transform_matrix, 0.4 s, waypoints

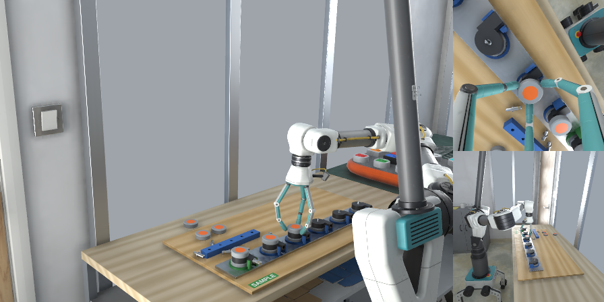R 508 -107 62, -2 8 -100, -46 88 8, 47, tips 0 -27 197, 28 17 199, -25 17 199. Base. Camera -555 967 742, 77 -58 -28, -60 -80 1
matrix: -0.886 -0.462 -0.025 0.508 -0.463 0.883 0.083 -0.107 -0.016 0.085 -0.996 0.062; gripper: 0.047; thumb: 0.000 -0.027 0.197; index: 0.028 0.017 0.199; middle: -0.025 0.017 0.199
base: 0.000 0.000 0.000

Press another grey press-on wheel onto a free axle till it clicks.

matrix: -0.886 -0.462 -0.023 0.514 -0.463 0.883 0.083 -0.099 -0.017 0.084 -0.996 0.092; gripper: 0.062; thumb: 0.000 -0.037 0.199; index: 0.033 0.019 0.199; middle: -0.032 0.020 0.199
